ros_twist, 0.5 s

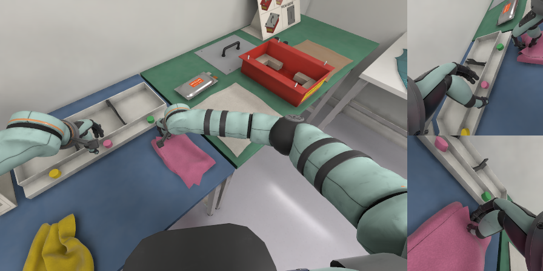R 517 89 12, 0 0 -100, 82 57 0, 4, tips 13 31 102, 19 48 104, 5 49 103. L 426 269 133, 0 0 -100, -100 -8 0, 44, tips 12 -11 104, 20 -67 105, 5 -67 105. Base. Camera 114 -6 576, 57 -7 -82, -11 -99 1

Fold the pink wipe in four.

right_twist: {linear: {x: -0.013, y: -0.008, z: -0.002}, angular: {x: 0.00, y: 0.00, z: 0.00}}
right_gripper: {position: 0.000}
right_thumb: {thumb_x: 0.000, thumb_y: 0.008, thumb_z: -0.003}
right_index: {index_x: -0.002, index_y: -0.010, index_z: -0.002}
right_middle: {middle_x: 0.000, middle_y: -0.009, middle_z: -0.002}
left_twist: {linear: {x: 0.000, y: 0.000, z: 0.000}, angular: {x: 0.00, y: 0.00, z: 0.00}}
left_gripper: {position: 0.044}
left_thumb: {thumb_x: 0.000, thumb_y: 0.000, thumb_z: 0.000}
left_index: {index_x: 0.000, index_y: 0.000, index_z: 0.000}
left_middle: {middle_x: 0.000, middle_y: 0.000, middle_z: 0.000}
cmd_vel: {linear: {x: 0.000, y: 0.000}, angular: {z: 0.000}}
